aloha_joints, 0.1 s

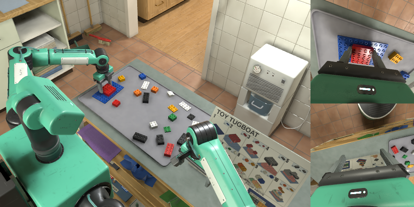R joints 100 65 -78 131 -72 103 -111, 404 -277 255, 0 0 -100, 0 100 0, 110. L joints 89 69 -103 93 89 -76 -55, 569 486 34, 0 0 -100, 98 18 0, 63. Torso joints 597. Base. Camera -74 -566 1158, 49 50 -72, 72 -69 1
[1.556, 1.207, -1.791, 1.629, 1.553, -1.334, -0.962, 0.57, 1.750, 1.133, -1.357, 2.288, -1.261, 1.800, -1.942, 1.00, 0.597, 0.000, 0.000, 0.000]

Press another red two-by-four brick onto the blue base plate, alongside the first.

[1.558, 1.197, -1.821, 1.617, 1.558, -1.310, -0.966, 0.46, 1.753, 1.127, -1.356, 2.280, -1.258, 1.804, -1.942, 1.00, 0.594, 0.000, 0.000, 0.000]
